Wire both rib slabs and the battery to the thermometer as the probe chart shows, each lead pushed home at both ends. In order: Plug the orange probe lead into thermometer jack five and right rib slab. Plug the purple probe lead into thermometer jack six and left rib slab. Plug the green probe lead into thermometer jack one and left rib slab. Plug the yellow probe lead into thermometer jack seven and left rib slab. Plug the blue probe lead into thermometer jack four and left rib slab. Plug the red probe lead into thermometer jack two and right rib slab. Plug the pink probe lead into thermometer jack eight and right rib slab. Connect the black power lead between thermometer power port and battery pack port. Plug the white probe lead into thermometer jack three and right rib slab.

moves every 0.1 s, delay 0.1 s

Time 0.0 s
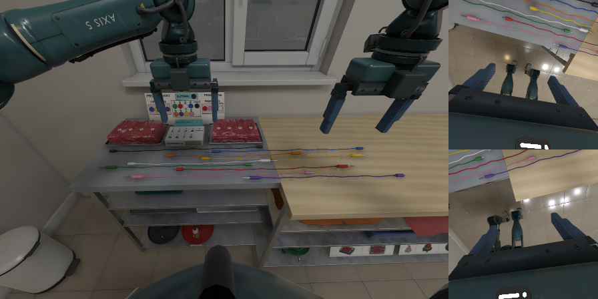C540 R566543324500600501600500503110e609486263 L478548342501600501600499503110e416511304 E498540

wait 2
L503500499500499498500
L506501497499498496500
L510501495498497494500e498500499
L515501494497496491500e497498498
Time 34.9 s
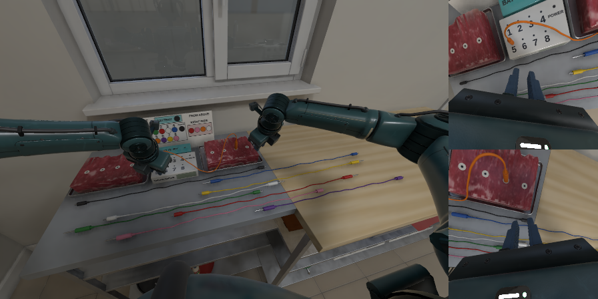C538 R535591376503592539569470566019e597539314 L444595348483593534591528469019e400521286 E486539

R528501488487483479500 L515499488480516513500
R530500488487483479500 L515498488480516513500
R532500487488482479500 L516498488480517513500
R535500487488482480500e503491498 L517497487480517513500e539499515
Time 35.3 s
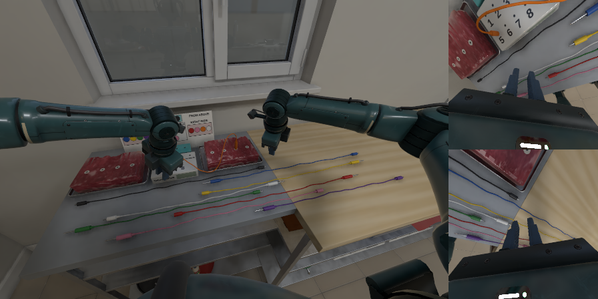C538 R548592370525594524538467586019e597537315 L451594342469595510573531439019e414520293 E486539

R537499486487483480500 L518497486480516514500
R539498486487483479500 L519496486480516514500
R539499486488483479500 L520496486480517513500
R538499486488483479500 L520495487480516513500
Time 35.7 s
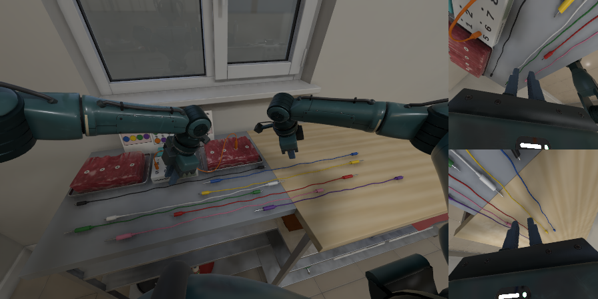C538 R564591364548586517505478597019e600534312 L459593336451587492549521415019e432522298 E486539

R535498488489485481500 L518496489482515512500
R531498490490487484500 L516497490484513511500
R523498492492490488500 L511497493489509508500
R514499495495494492500 L507498495493506505500
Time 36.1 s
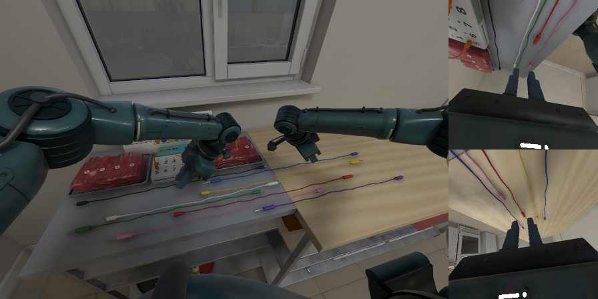C538 R579591359565574516480496598019e604534309 L467591331434573483528503404019e446526299 E486539

R506499498498497496500
L501500500499501501500
R500500500
hold
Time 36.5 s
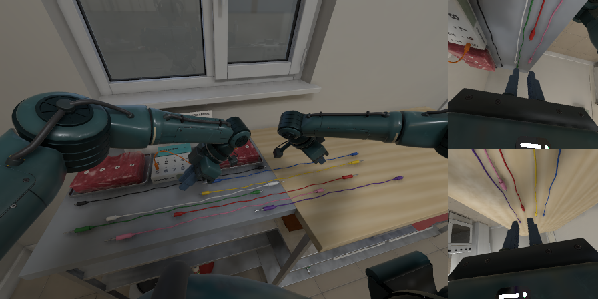C538 R581590358568571517476500597019e604534309 L468590330431570483524500403019e448526299 E486539

hold
B500498500
B499495500
B498491500
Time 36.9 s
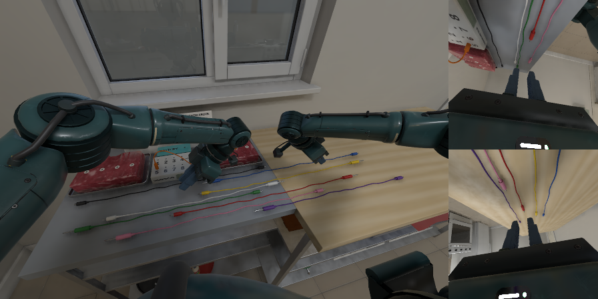C538 R581590358569571517476500597019e605534309 L468591330431570483524500403019e448526299 E486539

B497487500
B497483500
B497479500
B496476500
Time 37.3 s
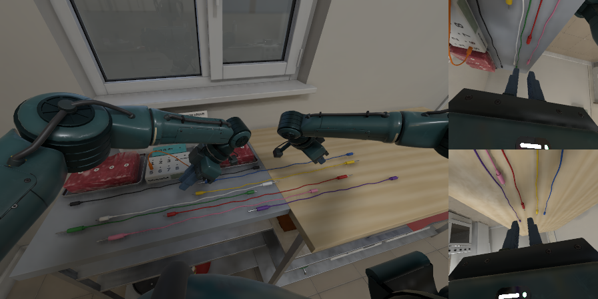C538 R581590358569571517476500597019e604534309 L468591331431571483524500403019e448526299 E486539

B495473500
B494470501
B494469501
B494467500
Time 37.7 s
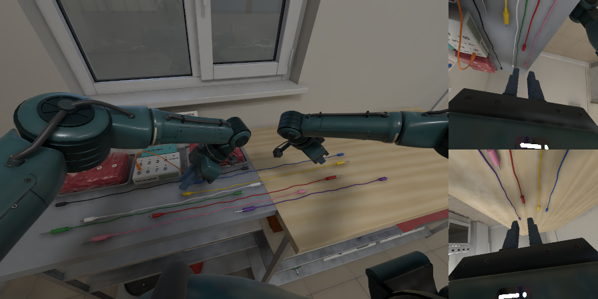C538 R581590358568571517476500597019e604534309 L468590331431570483524500403019e448526299 E486539

B494465500
B494463500
B493462500
B493462500
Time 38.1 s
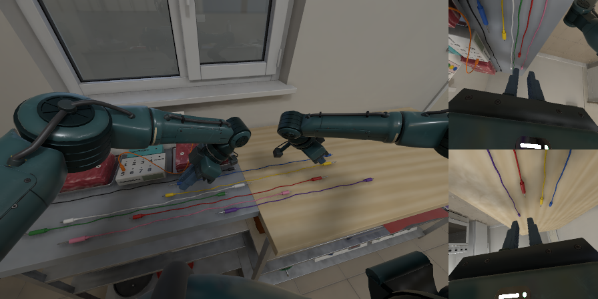C538 R581590358568571517476500597019e604534309 L468591330431570483524500403019e448526299 E486539

B493462501
B493462501
B493462500
B494464500
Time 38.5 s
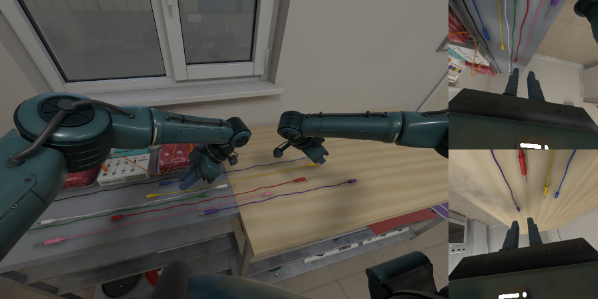C538 R581591358568571517476500597019e604534309 L468591330431570483524500403019e448526299 E486539

B494465500
B494467500
B494470500
B495472501
